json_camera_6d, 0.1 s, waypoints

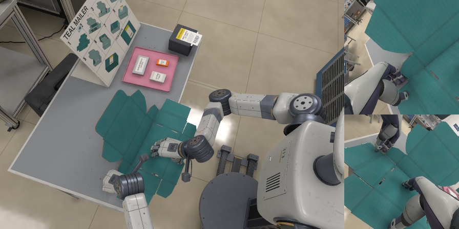R -21 178 1003, -6 42 90, -95 -30 7, 96, tips 15 -12 123, 21 106 124, 4 106 126, -13 107 122, -28 104 102. L -189 266 943, 11 53 84, 88 35 -33, 24, tips 15 -27 125, 21 -66 125, 4 -66 125, -12 -67 122, -27 -69 109. Base. Camera 994, 7 -44 -89
{"right": {"position": [-0.021, 0.178, 1.003], "rotation": [-0.302, 0.856, -0.420, -0.951, -0.300, 0.073], "gripper": 0.096, "thumb": [0.015, -0.012, 0.123], "index": [0.021, 0.106, 0.124], "middle": [0.004, 0.106, 0.126], "ring": [-0.013, 0.107, 0.122], "little": [-0.028, 0.104, 0.102]}, "left": {"position": [-0.189, 0.266, 0.943], "rotation": [0.472, -0.774, 0.422, 0.875, 0.352, -0.332], "gripper": 0.024, "thumb": [0.015, -0.027, 0.125], "index": [0.021, -0.066, 0.125], "middle": [0.004, -0.066, 0.125], "ring": [-0.012, -0.067, 0.122], "little": [-0.027, -0.069, 0.109]}, "base": [0.000, 0.000, 0.000]}

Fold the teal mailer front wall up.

{"right": {"position": [-0.021, 0.182, 1.014], "rotation": [-0.301, 0.857, -0.418, -0.953, -0.278, 0.117], "gripper": 0.096, "thumb": [0.015, -0.012, 0.123], "index": [0.021, 0.106, 0.124], "middle": [0.005, 0.106, 0.128], "ring": [-0.013, 0.107, 0.122], "little": [-0.028, 0.104, 0.102]}, "left": {"position": [-0.177, 0.275, 0.947], "rotation": [0.445, -0.788, 0.426, 0.889, 0.329, -0.319], "gripper": 0.024, "thumb": [0.015, -0.026, 0.125], "index": [0.021, -0.066, 0.125], "middle": [0.004, -0.066, 0.125], "ring": [-0.012, -0.068, 0.122], "little": [-0.027, -0.069, 0.109]}, "base": [0.000, 0.000, 0.000]}
